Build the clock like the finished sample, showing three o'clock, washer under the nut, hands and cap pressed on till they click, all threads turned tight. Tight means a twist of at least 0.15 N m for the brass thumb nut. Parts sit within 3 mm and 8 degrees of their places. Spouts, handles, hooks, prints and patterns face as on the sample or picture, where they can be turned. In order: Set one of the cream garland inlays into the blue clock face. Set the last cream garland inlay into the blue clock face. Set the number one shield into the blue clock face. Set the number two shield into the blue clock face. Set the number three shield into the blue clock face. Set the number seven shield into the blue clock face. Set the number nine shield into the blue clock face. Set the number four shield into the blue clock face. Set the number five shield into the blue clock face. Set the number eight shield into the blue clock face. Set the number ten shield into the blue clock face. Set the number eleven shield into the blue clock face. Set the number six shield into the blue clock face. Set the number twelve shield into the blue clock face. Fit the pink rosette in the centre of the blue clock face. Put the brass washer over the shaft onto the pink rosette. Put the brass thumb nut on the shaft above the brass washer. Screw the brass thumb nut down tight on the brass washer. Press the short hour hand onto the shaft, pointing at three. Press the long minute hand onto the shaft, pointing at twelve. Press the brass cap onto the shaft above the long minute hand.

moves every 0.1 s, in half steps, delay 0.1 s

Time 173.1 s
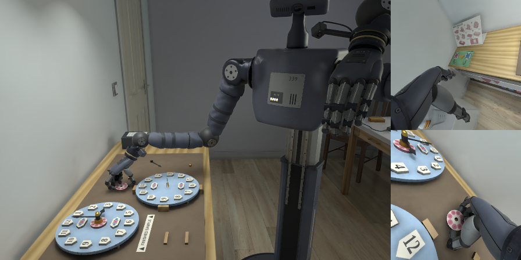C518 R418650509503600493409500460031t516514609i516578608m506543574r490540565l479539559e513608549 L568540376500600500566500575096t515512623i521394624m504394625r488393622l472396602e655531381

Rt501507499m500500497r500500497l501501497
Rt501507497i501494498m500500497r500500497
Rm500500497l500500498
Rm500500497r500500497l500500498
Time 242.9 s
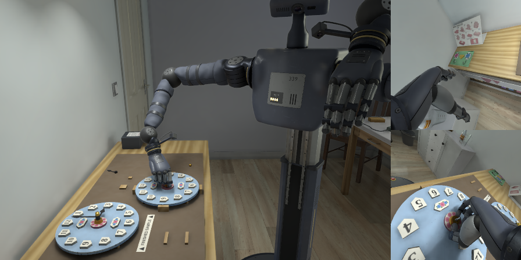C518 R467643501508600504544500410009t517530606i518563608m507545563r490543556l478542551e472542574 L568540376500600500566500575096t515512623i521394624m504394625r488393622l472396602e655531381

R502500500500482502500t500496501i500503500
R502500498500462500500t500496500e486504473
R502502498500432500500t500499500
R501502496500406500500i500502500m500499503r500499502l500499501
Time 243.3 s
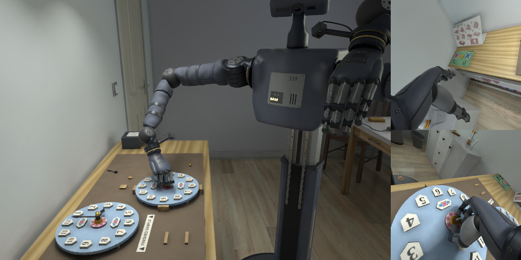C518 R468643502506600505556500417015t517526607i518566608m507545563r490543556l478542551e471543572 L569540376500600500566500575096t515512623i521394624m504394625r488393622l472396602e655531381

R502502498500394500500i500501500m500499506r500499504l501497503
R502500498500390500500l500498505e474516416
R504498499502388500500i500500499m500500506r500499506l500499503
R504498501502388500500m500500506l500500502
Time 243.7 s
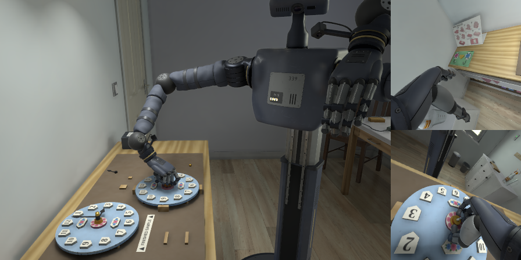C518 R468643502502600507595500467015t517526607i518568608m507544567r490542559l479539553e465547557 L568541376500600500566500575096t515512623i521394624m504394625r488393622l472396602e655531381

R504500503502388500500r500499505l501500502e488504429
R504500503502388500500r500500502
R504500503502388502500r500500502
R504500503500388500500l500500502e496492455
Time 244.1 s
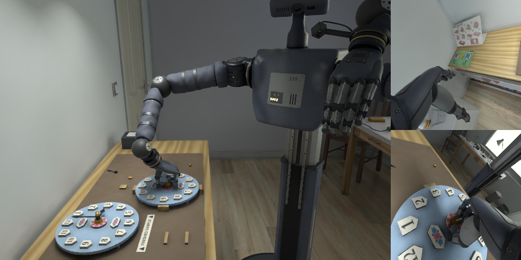C518 R468643502496600506582500557014t517526607i518568607m507544574r490540565l479539557e462548542 L568540376500600500566500575096t515512623i521394624m504394625r487393622l472396602e655531381

R502500502500390500500
R502500502500396500500i500496501l500500502
R502500502500420502500
R502500502500448502500i500495500
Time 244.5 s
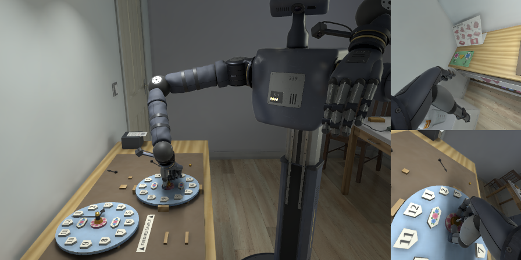C518 R468643502493600501515500599014t518526607i518567608m507544574r490541566l479539559e461547536 L568541376500600500566500575096t515512623i521394624m504394625r488393622l472396602e655531381

R502500502500474500500i501494500
Ri501494500
Ri501495500
R502500500500502500500t500503499i500499498
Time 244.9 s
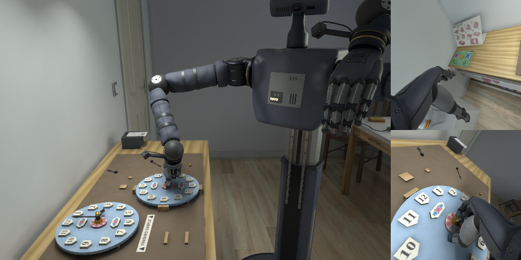C518 R468643503492600499490500600011t518526607i518561609m507544574r490541566l479539559e461546536 L568540376500600500566500575096t515512623i521394624m504394625r488393622l472396602e655531381

R502500498500514500500t500506498i501497497m500500498r500500498l500500498
R500500498500534500500t500508497i501495496m500500497r500500497l501500497
R500500498500560500500m500500497e500502498
R500500500500584500500t500505498m500500497r500500497l501501497
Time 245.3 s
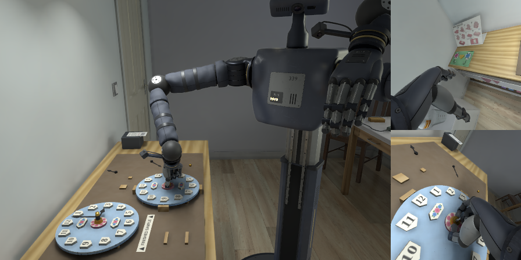C518 R468643502492600500502500600009t518528607i518562608m507544572r490541564l479539558e461547536 L568540376500600500566500575096t515512623i521394624m504394625r488393622l472396602e655531381

R500500498500598500500m500500497r500500497
R498500498500602500500m500500497l500500498
R498500500500602500500m500500497r500500497l500500498
R498500500500602500500e504500545
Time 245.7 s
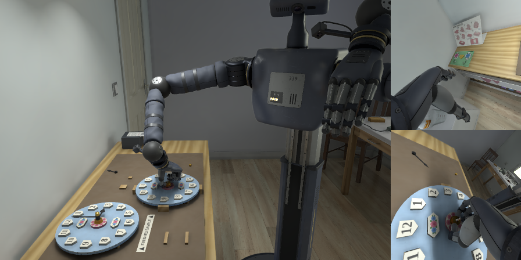C518 R469643502494600505565500576009t518529607i518562608m507544568r490540561l479540555e462548539 L568540376500600500566500575096t515512623i521394624m504394625r488393622l472396602e655531381

R496500499500604500500m500500497r500501497l500501498
R496500499498604502500
R496500499498602502500m500500497r500501498l500501498e514490571
R496500501498602500500
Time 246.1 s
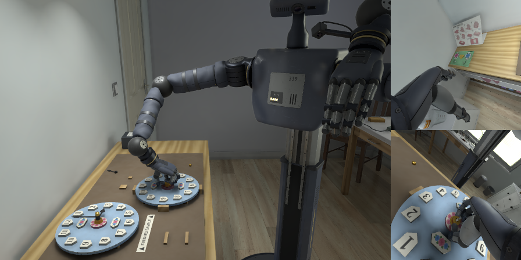C518 R468643502499600508600500509009t518529607i518563608m507544565r490541558l479540552e464549550 L568541375500600500566500575096t515512623i521394624m504394625r488393622l472396602e655531381

R496500501500600500500
R496500501500594502500m500501499r499501499l500501499
R498500502498572502500
R497500504498546500500
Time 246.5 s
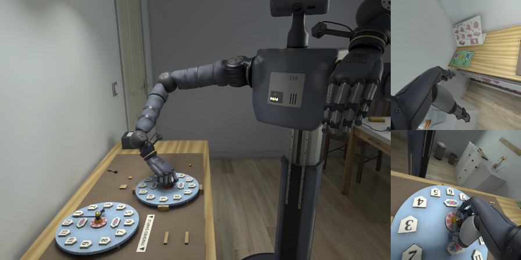C518 R468643501505600508585500447009t518529607i518563608m507544563r490541557l479541551e468546565 L569540376500600500566500575096t515512623i521394624m504394625r488393622l472396602e655531381

R498500502500522500500
hold
hold
Rt500502499i501494498r500501500
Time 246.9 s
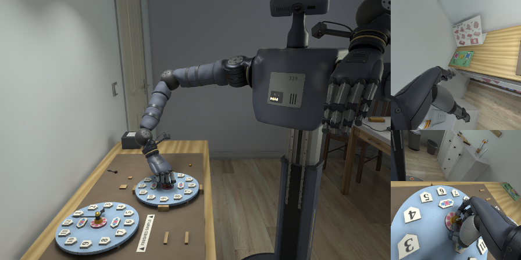C518 R468643502507600506565500424009t518530607i518563608m507545563r490542556l478542551e470545570 L569540376500600500566500575096t515512623i521394624m504394625r488393622l472396602e655531381

R500498500t500501499i500498499
Rt500499500i500501500r500499500
R500498500500498500500t500498500i500502500r500499500
R500498500500486500500t500496501i500503500e494496489
R500500500500468500500i500503499
R502502498500440500500t500498500
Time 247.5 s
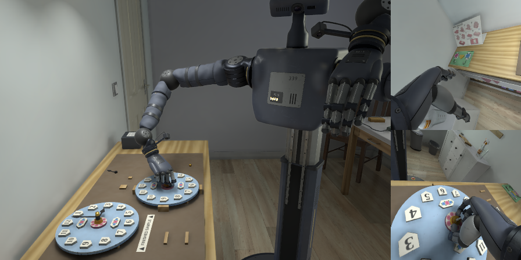C518 R468643502506600506568500427013t518527607i518566609m507545563r490542556l478542550e469544569 L568540376500600500566500575096t515512623i521394624m504394625r488393622l472396602e655531381

R504502499500414500500m500500501l500500501
R502502498500402500500t499501499i499501500m500499505r500498503l500499503e478514427
R502500498500398500500i499500500m500499506r500499506
R504500501502396500500m500500506r500499505l501498505
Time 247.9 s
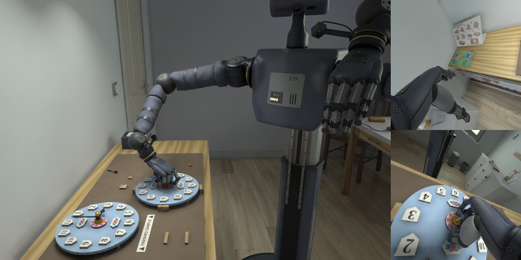C518 R468643502503600507594500466016t518525607i518568608m507545563r490542556l478542551e465547558 L568540376500600500566500575096t515512623i521394624m504394625r488393622l472396602e655531381

R506500503502396500500m500500506r500500503l500499503e487504431
R504500503500396500500m500500505r500500502l501498504
R502500502500396500500r500500502
R504500503502398502500r500500502l501499503
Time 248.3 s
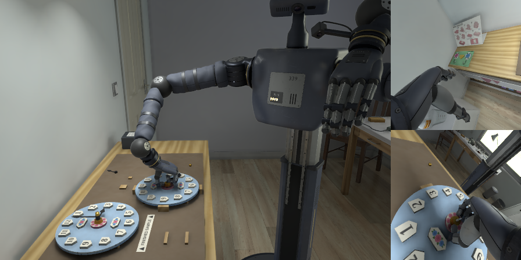C518 R468643502496600506587500550014t517526607i517568608m507544572r490540562l478540556e462548544 L568540376500600500566500575096t515512623i521394624m504394625r488393622l472396602e655531381

R504498503502398502500m500500501r500500502e496490465
R504500503500400500500r500500502
R501500504500406500500i501496500
R501500504500428500500i501495500r500500501
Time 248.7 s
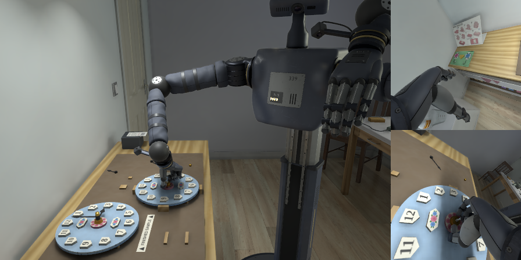C518 R468643502493600503537500593014t517526607i517568608m507544574r490540565l479539559e462547537 L568540376500600500566500575096t515512623i521394624m504394625r488393622l472396602e655531381

R502500502500454500500i501495500
R502500502500478500500i500495500
Ri500495500e499494494
Rt500501499i500499499
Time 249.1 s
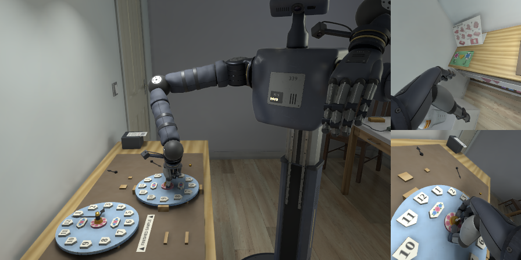C518 R468643503492600499490500599012t518526607i518562608m507544574r490540566l479539559e461547536 L568540376500600500566500575096t515512623i521394624m504394625r488393622l472396602e655531381

R500500498500504500500t500504498i501498498m500500499r500500499
R500500498500518500500t500507498i501496497m500500497r500500497l500501498
R500500500500538502500t500507498i501494497l501500497
R500500500500568500500t500505498m500500497r500500497l501500497
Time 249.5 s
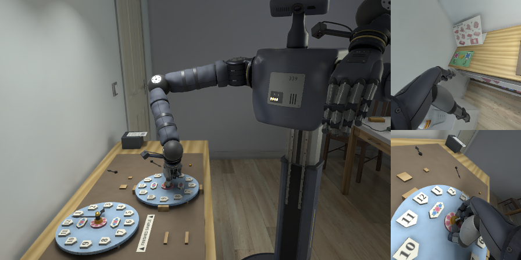C518 R468643502492600499495500600010t518528606i518562608m507544573r490540565l479539559e461546535 L568540376500600500566500575096t515512623i521394624m504394625r488393622l472396602e655531381

R500500500500594500500m500500497r500500497l501501497
R500500498500608500500m500500497l501500498
R498500500500612500500m500500497r500500497l500500498e503504533
R498500500500614500500m500500497l500500498
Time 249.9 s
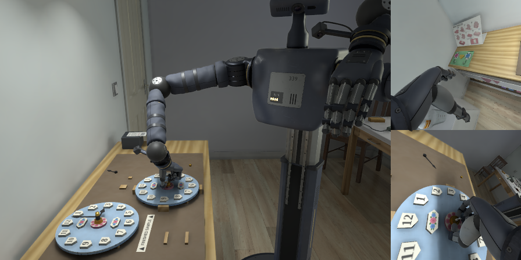C518 R469643502493600504555500584009t518529607i518562608m507544569r490540561l479540555e462549539 L568541375500600500566500575096t515512623i521394624m504394625r488393622l472396602e655531381

R498500502500614500500m500500497r500501497l500500498
R496500501498614500500e509496564
R496500501498612500500m500500497r500501498l500501498
R495500503500612500500
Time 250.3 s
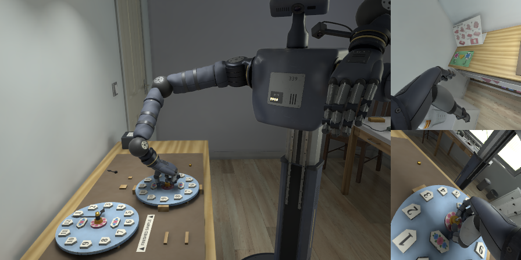C518 R468643501499600508599500516009t517529607i518563608m507544565r490541558l479539553e463549549 L568540375500600500566500575096t515512623i521394624m504394625r488393622l472396602e655531381

R497500504500614500500
R497500504498612500500m500501499r499501499l500501499
R497500506498606500500
R497500506500582500500
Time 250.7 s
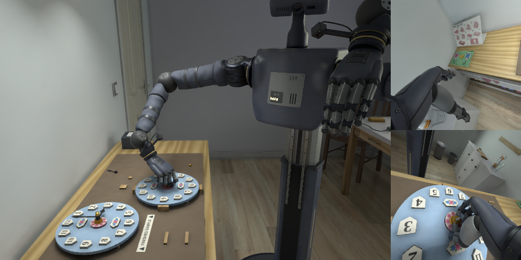C518 R468643501505600507578500438009t517530607i518563608m507544563r490541557l479541551e468546566 L568541376500600500566500575096t515512623i521394624m504394625r487393622l472396602e655530381

R497500504500554502500r500502499l500501500
R500500502500528502500
R500500502
hold
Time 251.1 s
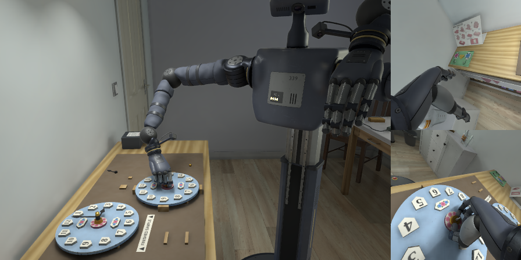C518 R467643502507600504545500411009t518530606i518563608m507545563r490543556l478542551e472543574 L569540376500600500566500575096t515512623i521394624m504394625r488393622l472396602e655530381

hold
Rt500502499i501494498
R500498502t500501499i500498499
Rt500499500i500501500
R500498502500498500500t500497500i500502500
R500500500500484500500t500496501i500503500e492500486
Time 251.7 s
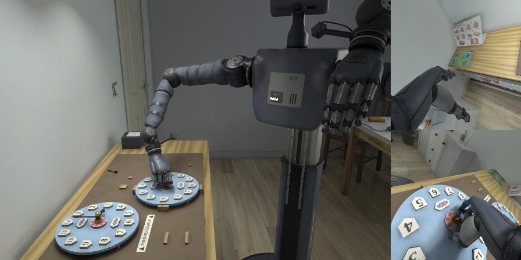C518 R467643502507600504544500410010t518529606i517565609m507545563r490543556l478542551e472543575 L568540376500600500566500575096t515512623i521394624m504394625r488393622l472396602e655530381

R500500498500464500500t500497500
R502502498500436500500t500499500
R504502499500410500500i500501499m500500501r500499501l500500501
R503502496500396500500m500499505r500498504l500498504e472520424
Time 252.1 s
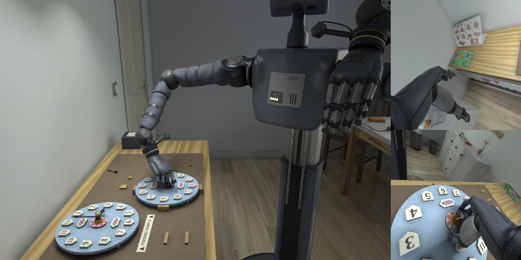C518 R468643502505600506573500431015t518526607i517567608m507545563r490543556l478542551e470544570 L568540376500600500566500575096t515512623i521394624m504394625r488393622l472396602e655531381

R503500496500392500500m500499506r500499503l500499503
R504498499502392500500m500500506r500498506l501499504
R506500501502392500500m500500506r500499504e483510422
R504500501502392500500m500500505r500500504l501498504
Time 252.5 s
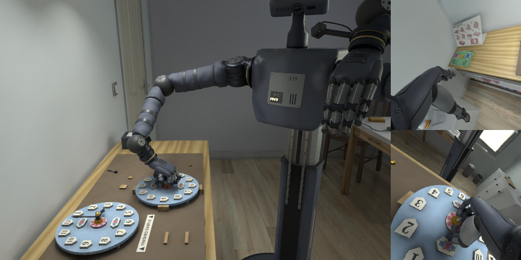C518 R468643502500600507600500504015t518526607i517568608m507544569r490541561l478541555e465549554 L568540376500600500566500575096t515512623i521394624m504394625r487393622l472396602e655531381

R502498502502392500500r500500503
R502500502500392500500l500499503e493498446
R502500502500398500500t500504500i500496500m499500501r500499502
R504500501500422502500t500505500i500495500
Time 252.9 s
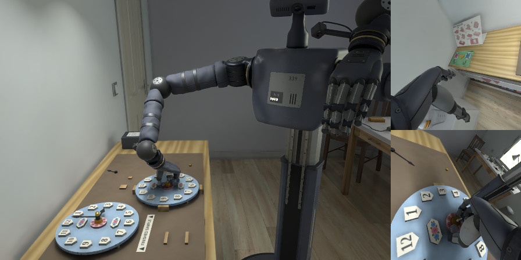C518 R468643502495600505567500574015t518526607i517568608m507544573r490541565l478539559e462549541 L568541376500600500566500575096t515512623i521394624m504394625r488393622l472396602e655531381

R504500501500450502500t499502500m500500501r500500501
R502500500502476500500t499498499i500495500
R502500502502492500500t499498499i501495500
Rt499500499i500499499
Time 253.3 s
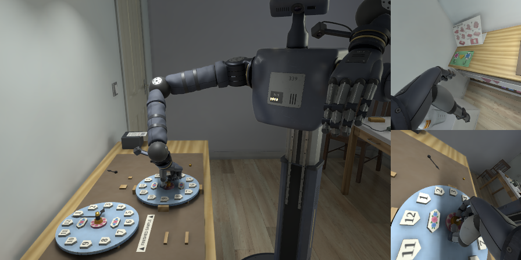C518 R468643502493600504540500592011t518527607i518563608m506544574r490540566l478539559e462548537 L568540376500600500566500575096t515512623i521394624m504394625r488393622l472396602e655531381

R502500500500504500500t500504499i500499499m500500499r500500499
R500500498500516500500t500507498i500497498m500500497r500500497l501500497
R500500498500536500500t500507498i501495498
R500500498500566500500m500500497r500500497e501498518
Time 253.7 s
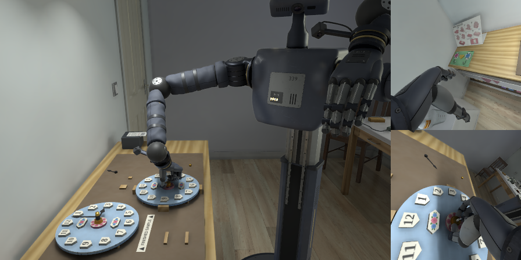C518 R468643502493600504547500588010t518529606i518563608m507544572r490540564l479539558e462549537 L568540376500600500566500575096t515512623i521394624m504394625r487393622l472396602e655531381

R500500498498590500500t500506498i501493497m500500497r500500497l501501497
R498500498500602500500m500500497
R498500498500606500500m500500497r500500497
R496500499500608502500m500500497r500500497l500500498e510494563
